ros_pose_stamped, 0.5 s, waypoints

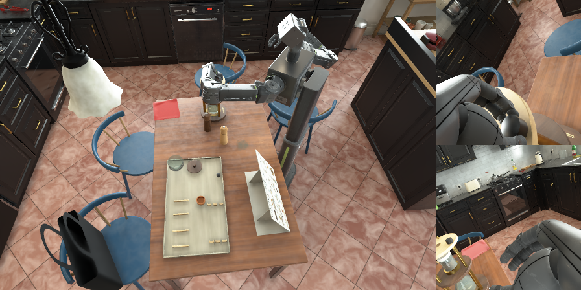R 301 -342 448, 8 86 -50, 100 -9 0, 27, tips 13 20 105, 18 59 106, 3 59 106, -11 60 102, -23 61 92. L 461 104 350, 1 2 -100, -6 100 2, 18, tips 13 -24 104, 20 -55 105, 5 -54 104, -8 -35 48, -18 -34 43. Base. Camera -268 1220 1516, 32 -49 -81, -84 -55 0
right_pose: {position: {x: 0.3008, y: -0.3420, z: 0.4480}, orientation: {x: -0.639, y: -0.586, z: -0.368, w: 0.337}}
right_gripper: {position: 0.0271}
right_thumb: {thumb_x: 0.0126, thumb_y: 0.0195, thumb_z: 0.1046}
right_index: {index_x: 0.0177, index_y: 0.0591, index_z: 0.1057}
right_middle: {middle_x: 0.0030, middle_y: 0.0593, middle_z: 0.1058}
right_ring: {ring_x: -0.0106, ring_y: 0.0598, ring_z: 0.1025}
right_little: {little_x: -0.0231, little_y: 0.0609, little_z: 0.0922}
left_pose: {position: {x: 0.4606, y: 0.1039, z: 0.3496}, orientation: {x: -0.028, y: 1.000, z: 0.010, w: 0.004}}
left_gripper: {position: 0.0179}
left_thumb: {thumb_x: 0.0133, thumb_y: -0.0242, thumb_z: 0.1042}
left_index: {index_x: 0.0198, index_y: -0.0552, index_z: 0.1053}
left_middle: {middle_x: 0.0051, middle_y: -0.0541, middle_z: 0.1045}
left_ring: {ring_x: -0.0083, ring_y: -0.0354, ring_z: 0.0476}
left_little: {little_x: -0.0182, little_y: -0.0345, little_z: 0.0430}
base: {forward: 0.0000, left: 0.0000, turn_left: 0.000}

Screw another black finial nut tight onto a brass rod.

right_pose: {position: {x: 0.3013, y: -0.3425, z: 0.4477}, orientation: {x: -0.639, y: -0.586, z: -0.368, w: 0.337}}
right_thumb: {thumb_x: 0.0125, thumb_y: 0.0195, thumb_z: 0.1046}
right_ring: {ring_x: -0.0106, ring_y: 0.0590, ring_z: 0.1024}
left_pose: {position: {x: 0.4604, y: 0.1021, z: 0.3500}, orientation: {x: 0.442, y: 0.897, z: -0.001, w: -0.001}}
left_gripper: {position: 0.0031}
left_thumb: {thumb_x: 0.0133, thumb_y: -0.0346, thumb_z: 0.1017}
left_index: {index_x: 0.0188, index_y: -0.0476, index_z: 0.1034}
left_middle: {middle_x: 0.0051, middle_y: -0.0498, middle_z: 0.1031}
left_ring: {ring_x: -0.0083, ring_y: -0.0360, ring_z: 0.0470}
left_little: {little_x: -0.0180, little_y: -0.0345, little_z: 0.0429}
base: {forward: -0.0001, left: 0.0001, turn_left: 0.000}
